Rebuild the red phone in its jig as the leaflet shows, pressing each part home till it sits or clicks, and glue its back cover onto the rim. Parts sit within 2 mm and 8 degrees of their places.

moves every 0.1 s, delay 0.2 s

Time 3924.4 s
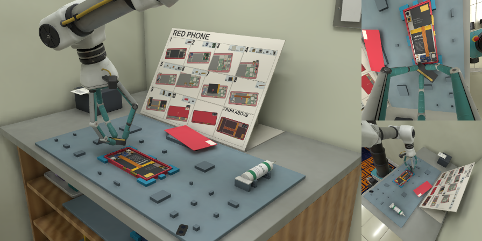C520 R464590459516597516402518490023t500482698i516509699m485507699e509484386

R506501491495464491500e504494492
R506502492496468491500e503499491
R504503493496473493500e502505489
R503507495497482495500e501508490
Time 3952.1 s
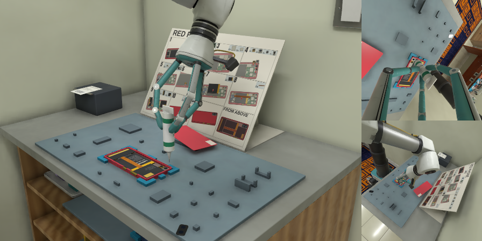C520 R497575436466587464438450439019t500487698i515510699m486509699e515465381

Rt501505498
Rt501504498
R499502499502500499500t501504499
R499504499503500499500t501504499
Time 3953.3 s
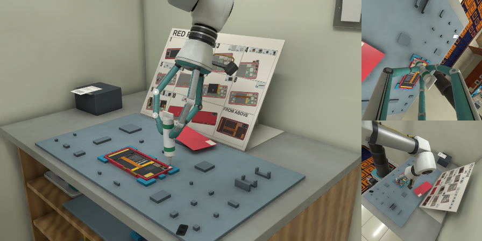C520 R497578436467589469437455437019t500487698i515510699m486509699e516466378

R489500509t501505499
R489500509t501504499
R489500509t501504498
R489500509t501504498
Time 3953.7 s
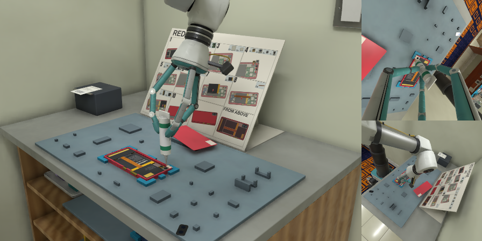C520 R495578439467589469437455437019t500487698i515510699m486509699e515466380

R489500510t501504499
R489500510t501504499
R489500509t501505499e495503515
R488500509t501505499e495503515
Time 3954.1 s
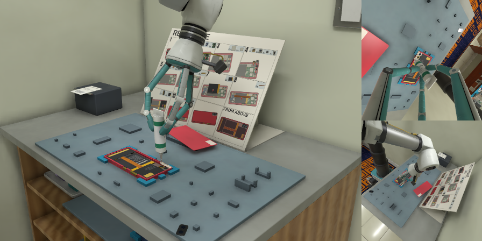C520 R491578442467589469437455437019t500487698i515509699m486509699e515467383

R488500509t501505499e494503517
R488500509t501504499
R489500509t501504499
R489501509t501504499
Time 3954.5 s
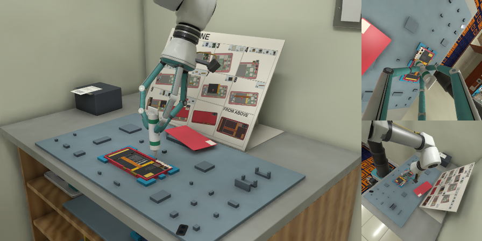C520 R488578445467589469437455437019t500487698i515510699m486509699e513467386

R489501509t501505499
R489500509t501505498
R489500509t501505498
R489500509t501504498
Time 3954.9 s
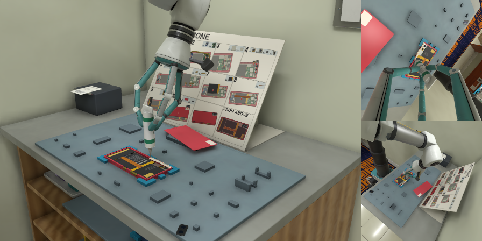C520 R485578448467589469437455437019t500487698i515510699m486509699e512467389

R489500509t501504499
R489500509t501504499
R488500510t501504499
R488500510t501505499
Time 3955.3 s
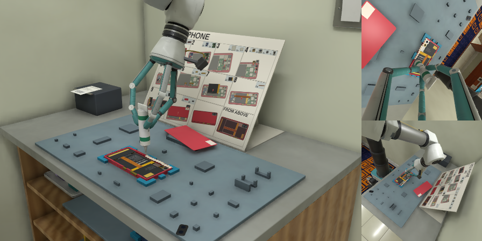C520 R482578451467589469437455437019t500487698i515510699m486509699e511468392

R489500509t501505499
R489500509t501504499e493503515
R489500509t501504499
R489500510t501504499
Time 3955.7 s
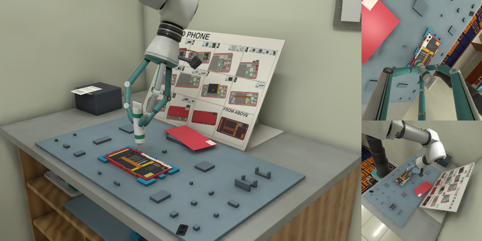C520 R478578455467589469437455437019t500487698i515510699m486509699e509469395

R489500509t501505499
R489500509t501505499
R489501509t501505499
R489501509t501504498
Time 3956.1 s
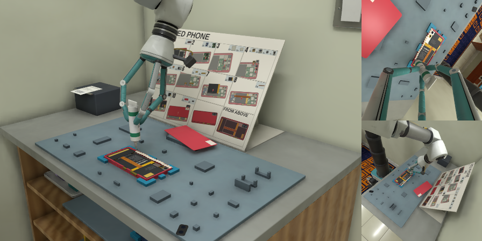C520 R475578458467589469437455437019t500487698i515510699m486509699e508469399

R490500508t501504498
R490500507t501504498
R491500505t501504499
R492500503t501504499
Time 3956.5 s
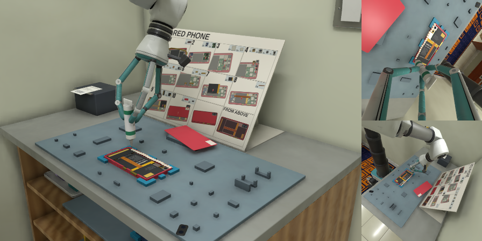C520 R472578461467589469437455437019t500487698i515510699m486509699e506470402

R492500500t501504499
R491500497t501505499
R490500494t501505499
R490500492t501504499e500500500
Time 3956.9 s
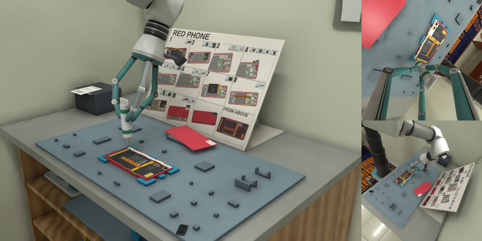C520 R470578462467589469437455437019t500487698i515510699m486509699e505470403

R490500491t501504499e500499501
R490500491t501504499
R489501490t501505499
R489500490t501505499
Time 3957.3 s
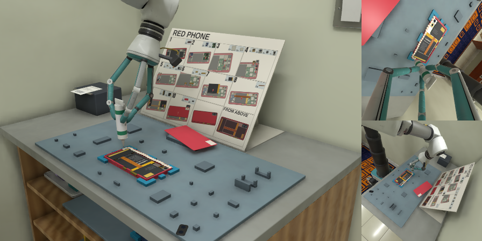C520 R467578460467589469437455437019t500487698i515510699m486509699e506469402

R488500490t501505499
R488500490t501504498i469493488
R488500490t501504498
R489501489t501504499
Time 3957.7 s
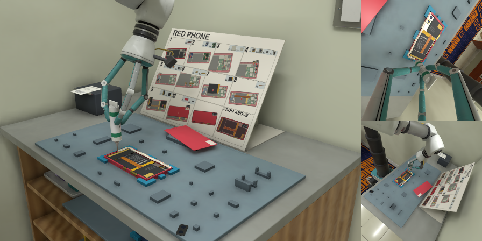C520 R464578457467589469437455437019t500487698i515510699m486509699e507468400

R489501490t501504499
R489501490t501504499
R490500491t501505499
R491500492t501505499
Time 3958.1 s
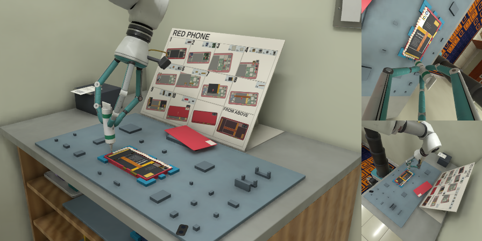C520 R461578454467589469437455437019t500487698i515510699m486509699e508468398

R494500493t501504499
R496500493t501504499
Rt501504498
Rt501505498
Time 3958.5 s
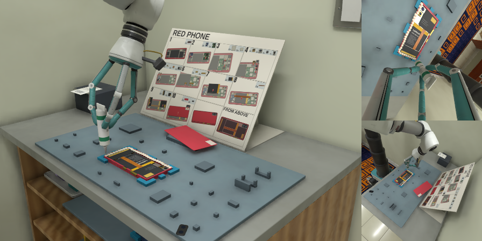C520 R458578451467589469437455437019t500487698i515510699m486509699e509468397

Rt501504499
Rt501504499
Rt501504499
Rt501505499
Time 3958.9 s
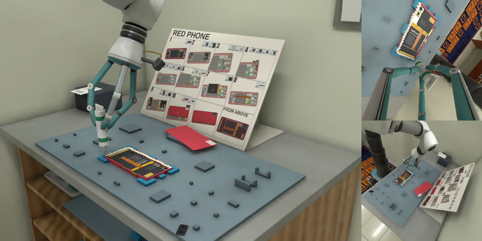C520 R458578450467589469437455437019t500487698i515510699m486509699e509468396

R500501498t501505499
R502501496t501504499
R504501493t501504499e501500498
R506500491t501504499
R507500490t501505499
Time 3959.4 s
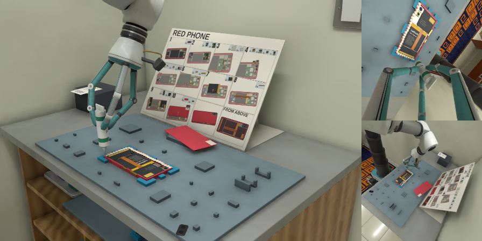C520 R458578450467589469437455437019t500487698i515510699m486509699e509468396

R508500490t501505498
R509500490t501505498
R509500490t501504499
R508500490t501504499
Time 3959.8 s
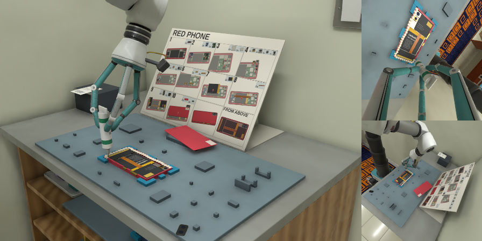C520 R461578447467589469437455437019t500487698i515510699m486509699e511467393

R508500490t501504499
R508500490t501505499
R508501490t501505499
R508501489t501504499
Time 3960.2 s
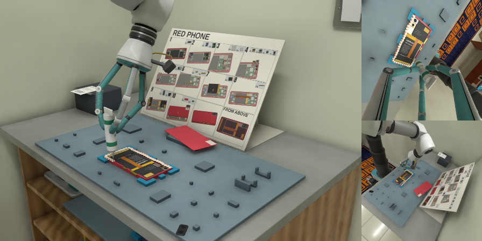C520 R464578444467589469437455437019t500487698i515510699m486509699e512467389

R508501489t501504498e502499495
R508500490t501504498
R508500490t501504499
R507500490t501504499
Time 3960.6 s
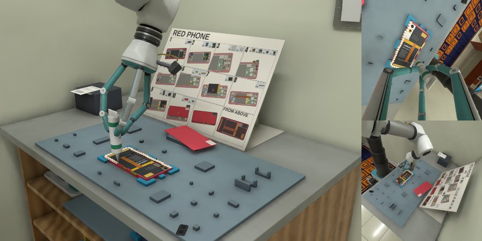C520 R468578440467589469437455437019t500487698i515510699m486509699e514467386

R507500489t501504499
R508500490t501505499
R508500490t501505499
R508500490t501504499
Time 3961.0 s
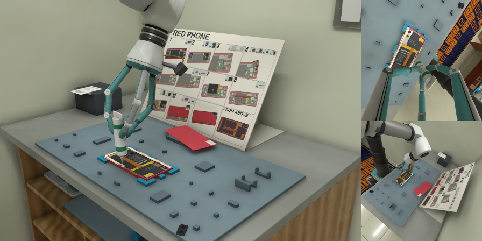C520 R471578437467589469437455437019t500487698i515510699m486509699e515466382

R508500490t501504499
R508501490t501504498
R508501490t501504499
R508501490t501504499
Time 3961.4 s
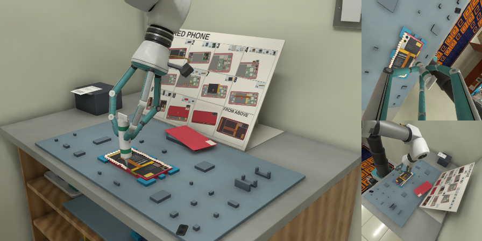C520 R474578434467589469437455437019t500487698i515510699m486509699e516465379

R508500490t501504499
R508500489t501505499
R508500490t501505499
R508500490t501505499e501498496
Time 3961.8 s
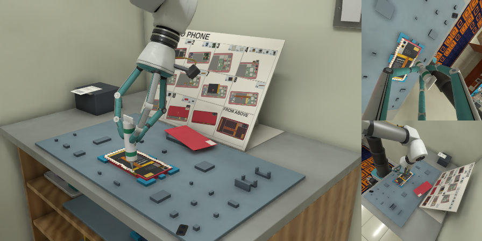C520 R477578431467589469437455437019t500487698i515510699m486509699e517465375

R508500490t501504498
R508500490t501504498
R508500490t501504498
R508500490t501504499
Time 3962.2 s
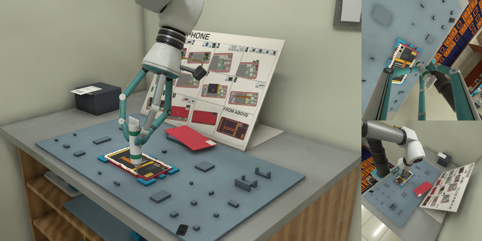C520 R480578428467589469437455437019t500487698i515510699m486509698e518464372

R507500491t501504499
R506500493t501504499
R505500495t501504499
R505500498t501504499
